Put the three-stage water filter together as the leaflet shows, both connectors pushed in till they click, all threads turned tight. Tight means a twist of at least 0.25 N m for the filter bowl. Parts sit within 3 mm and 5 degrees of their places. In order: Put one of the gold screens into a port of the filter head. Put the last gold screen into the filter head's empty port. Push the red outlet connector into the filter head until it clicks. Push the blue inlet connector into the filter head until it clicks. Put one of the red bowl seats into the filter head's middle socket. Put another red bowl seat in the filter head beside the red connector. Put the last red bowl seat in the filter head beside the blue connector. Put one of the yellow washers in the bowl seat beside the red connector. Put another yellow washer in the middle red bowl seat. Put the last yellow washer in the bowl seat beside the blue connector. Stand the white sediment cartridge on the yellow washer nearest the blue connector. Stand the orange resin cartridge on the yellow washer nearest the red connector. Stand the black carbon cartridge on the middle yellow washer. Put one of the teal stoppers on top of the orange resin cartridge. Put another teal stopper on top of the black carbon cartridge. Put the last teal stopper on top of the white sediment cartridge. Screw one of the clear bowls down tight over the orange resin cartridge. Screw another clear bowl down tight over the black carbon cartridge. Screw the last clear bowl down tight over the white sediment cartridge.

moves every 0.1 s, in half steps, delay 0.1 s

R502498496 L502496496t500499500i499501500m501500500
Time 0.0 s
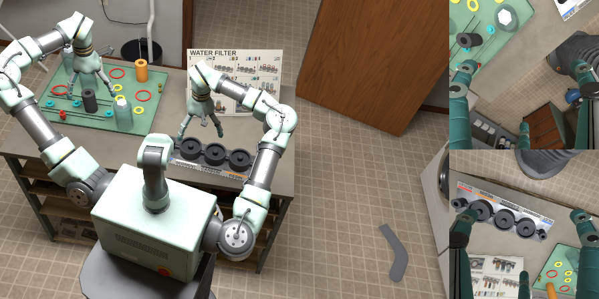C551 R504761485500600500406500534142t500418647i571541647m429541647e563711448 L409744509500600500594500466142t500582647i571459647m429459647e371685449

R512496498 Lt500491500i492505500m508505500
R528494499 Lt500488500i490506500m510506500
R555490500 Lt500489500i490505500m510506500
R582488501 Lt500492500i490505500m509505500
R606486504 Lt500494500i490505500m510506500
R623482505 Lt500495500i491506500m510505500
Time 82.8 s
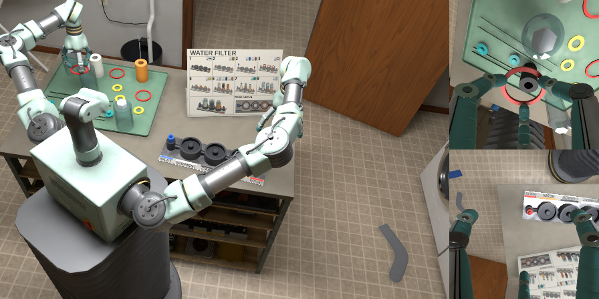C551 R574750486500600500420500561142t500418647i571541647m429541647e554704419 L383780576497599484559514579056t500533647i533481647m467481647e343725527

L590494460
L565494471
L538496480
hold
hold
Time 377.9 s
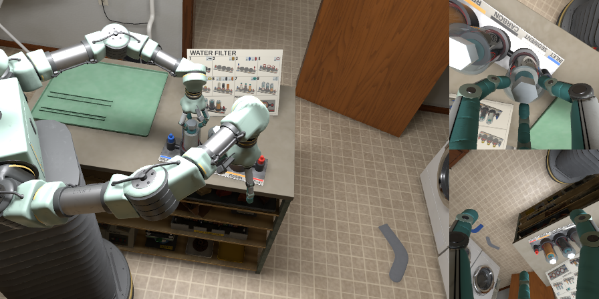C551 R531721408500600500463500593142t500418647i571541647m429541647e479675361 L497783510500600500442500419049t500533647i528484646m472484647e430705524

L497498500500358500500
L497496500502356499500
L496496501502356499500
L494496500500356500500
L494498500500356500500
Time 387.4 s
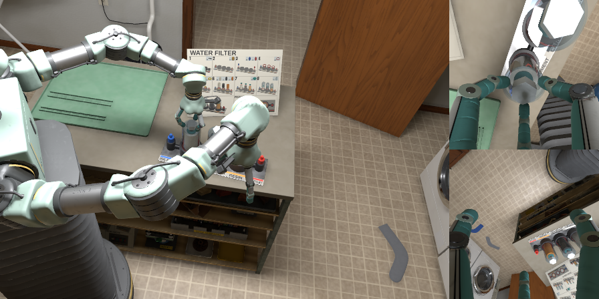C551 R531721408500600500463500593142t500418647i571541647m429541647e479675361 L497784510500600500578500437049t500532646i528484646m472484647e429707524

L496498501500352500500
L496498498500350500500e506522495
L496498498500350500500
L496498498500350500500
L496496501500352500500
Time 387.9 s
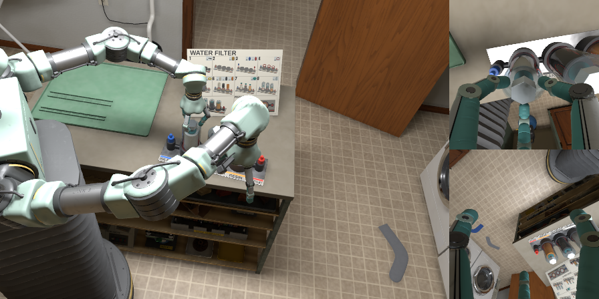C551 R531721408500600500463500593142t500418647i571541647m429541647e479675361 L497784510500600500597500523049t500532646i528484646m472484647e429709525

L496498501500352500500
L496496501500352500500
L497496500500350500500
L496496498500358500500
L496498498500396500500
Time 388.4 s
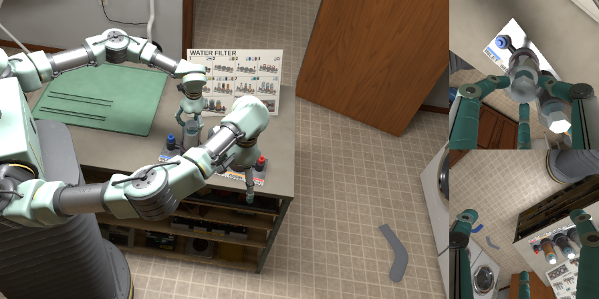C551 R531721408500600500463500593142t500418647i571541647m429541647e479675361 L497784510500600500532500595049t500532646i528484646m472484647e429711525

L496498498500440500500
hold
hold
hold
hold
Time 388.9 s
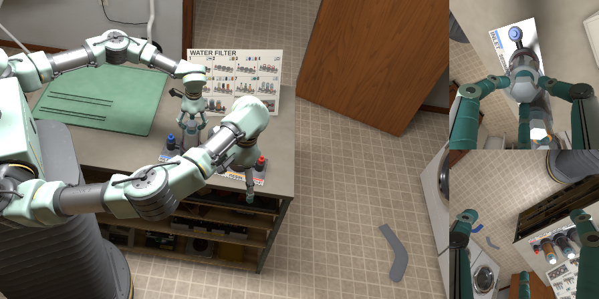C551 R531721408500600500463500593142t500418647i571541647m429541647e479675361 L497784510500600500497500600049t500532646i528484646m472484647e429712525

Lt500496500i497502500m504502500
Li496502500
Lt500495500i496502500m505502500
Lt500495500i496502500m504502500
Lt500496500i496503500m504503500
Lt500496500i496503500m504503500
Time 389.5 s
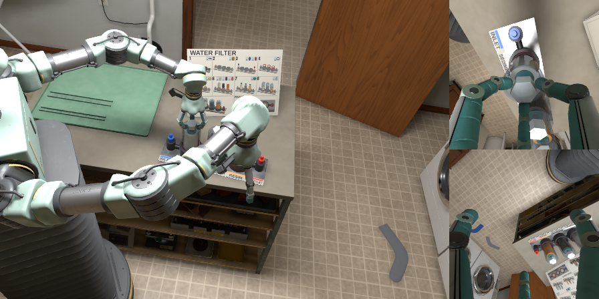C551 R531721408500600500463500593142t500418647i571541647m429541647e479675361 L497784510500600500497500600037t500526646i523486646m477487647e429712525

Lt500501500i496503500m504503500
Lt500501500i501500500m505502500
Lt500493498i492505497m508504497
Lt500486495i484509492m515508492
L496498501500506500500i483509492m516509491
L496498501500544500500
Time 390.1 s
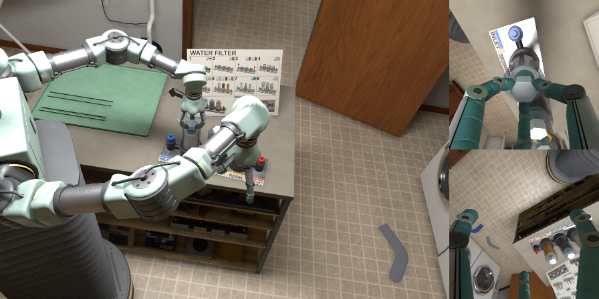C551 R531721408500600500463500593142t500418647i571541647m429541647e479675361 L497784510500600500498500600030t500524646i521488646m481489646e429712525

L496498501500588500500
L496498501500624500500m515508492
L496498501500640500500
L497498500500646500500
L496498501500648500500
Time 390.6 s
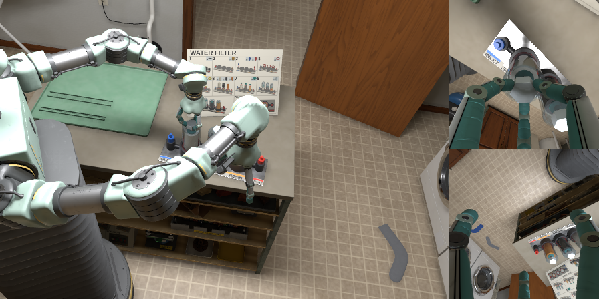C551 R531721408500600500463500593142t500418647i571541647m429541647e479675361 L497784510499600500558500581030t500523646i520487646m480489646e429711525

L497498500499648498500
L496498501499648498500
L496498501499648498500t500487495i484512491m518509491
L496498501500648500500t500486494i482514490m521510489
L497498500500648500500t500487495i484512492m519509491
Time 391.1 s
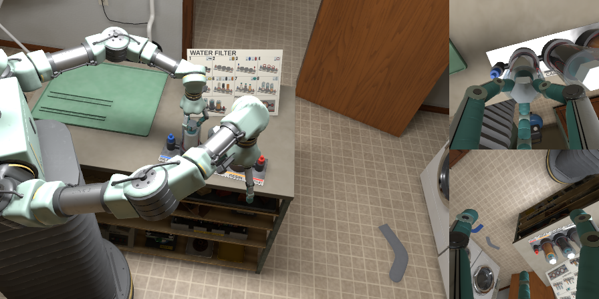C551 R531721408500600500463500593142t500418647i571541647m429541647e479675361 L497784510500600500599500485030t500523646i520487646m480489646e429708525

L498498501500650500500t500486494i482513490m521510489
L498498501499650498500t500484493i480514489m522511488
L498498501499650498500
L498498501499648498500
L498498501499648498500
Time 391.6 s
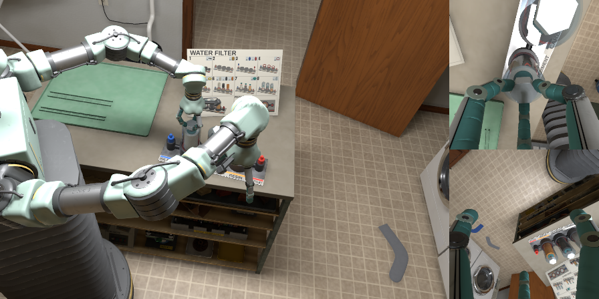C551 R531721408500600500463500593142t500418647i571541647m429541647e479675361 L497784510500600500548500413030t500523646i520487646m480489646e430707524

L498498501500648500500
L498498501502642499500
L497496500502604499500
L497496500499562498500i483515489m524507488
Li486518490m527504488
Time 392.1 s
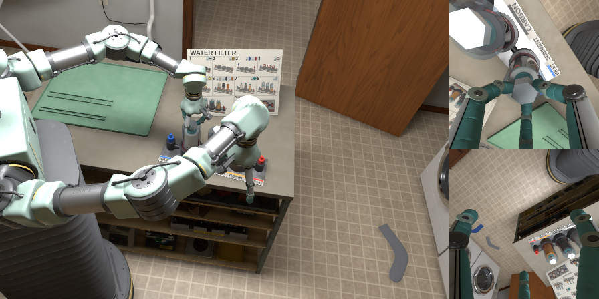C551 R531722408500600500463500593142t500418647i571541647m429541647e479675361 L498784510500600500463500407030t500523646i515484646m477493646e430706524

Li488520490m529502488
hold
Lt499483492i490521490m530501487
Lt499487495i489513493m522504491
Lt500496498i497506498m508501498
Lt500501500i501500500m499500500
Lt500502500i502499500m499499500
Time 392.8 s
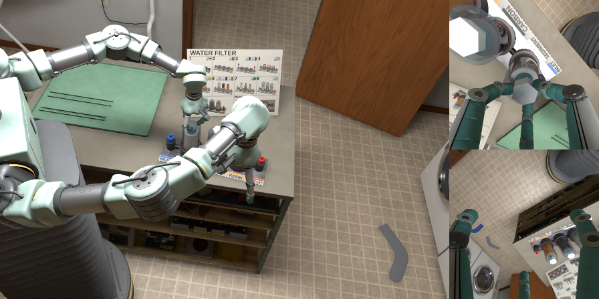C551 R531721408500600500463500593142t500418647i571541647m429541647e479675361 L498784510500600499457500410032t500524646i515484646m475493647e430706524

Lt500503500i503499500m498498500
Lt500503500i504499500m497497500
Lt500508500i510498500m495493500
Li510500501m497493500
Lt500504500m499494500
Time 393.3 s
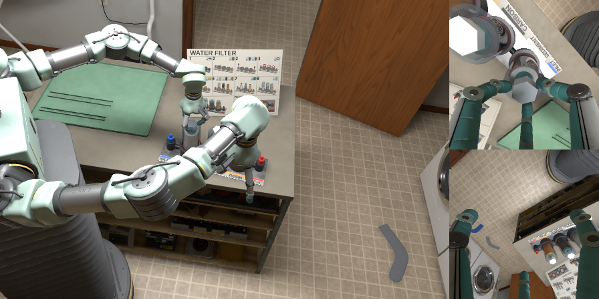C551 R531721408500600500463500593142t500418647i571541647m429541647e479675361 L497784510500600499456500410048t500533647i525482646m470487647e430706524

hold
L496496498i502501500
L496480498
L494460500
L485434497
L465418493
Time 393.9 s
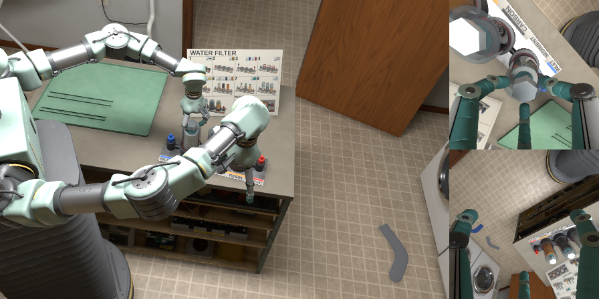C551 R531721408500600500463500593142t500418647i571541647m429541647e479675361 L497781510500600499456500410051t500534647i529483647m470484647e429703525

L432420482
L399432474
L375446467
L365454465
L372460467
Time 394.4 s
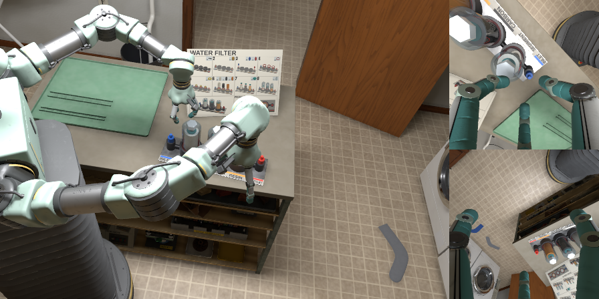C551 R531721408500600500463500593142t500418647i571541647m429541647e479675361 L485768506501600500456500410051t500534647i529483647m470484647e420693533

L386466471
L411474476
L435480482
L460488490
L479492494501500502500
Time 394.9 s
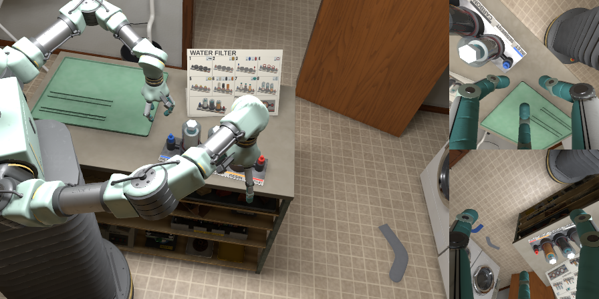C551 R531721408500600500463500593142t500418647i571541647m429541647e479675361 L463762501501600500456500410051t500534647i529483647m470484647e407686543

hold
hold
hold
hold
hold
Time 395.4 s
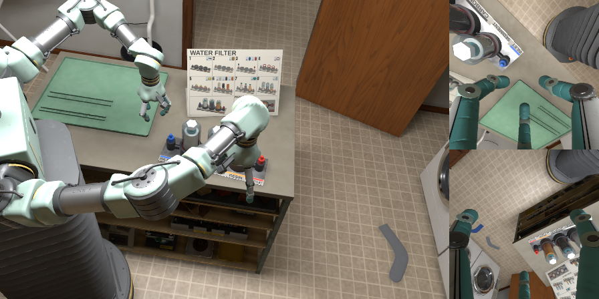C551 R531721408500600500463500593142t500418647i571541647m429541647e479675361 L462762500500600500456500410051t500534647i529483647m470484647e407686543

hold
hold
hold
hold
hold
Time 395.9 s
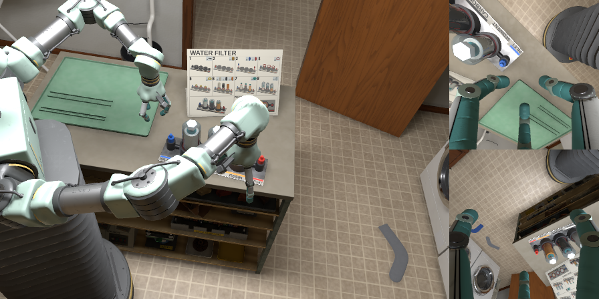C551 R531721408500600500463500593142t500418647i571541647m429541647e479675361 L462762500500600500456500410051t500534647i529483647m470484647e407686542

hold
hold
hold
hold
hold
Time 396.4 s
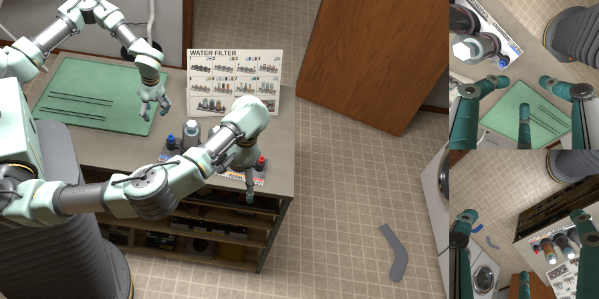C551 R531721408500600500463500593142t500418647i571541647m429541647e479675361 L462762500500600500456500410051t500534647i529483647m470484647e407686542

done
